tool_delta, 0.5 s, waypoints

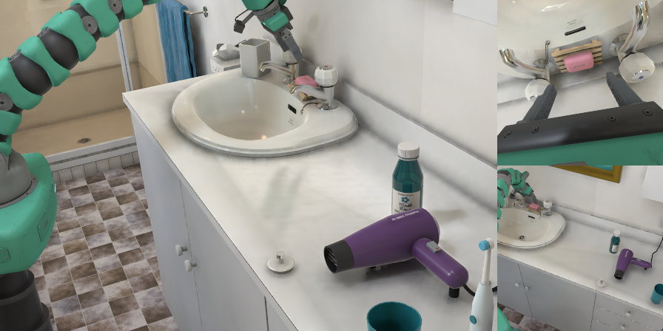R 68 525 1676, 42 90 14, -31 0 95, 85. Camera 687, -4 45 89, 100 8 0

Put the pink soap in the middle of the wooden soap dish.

done
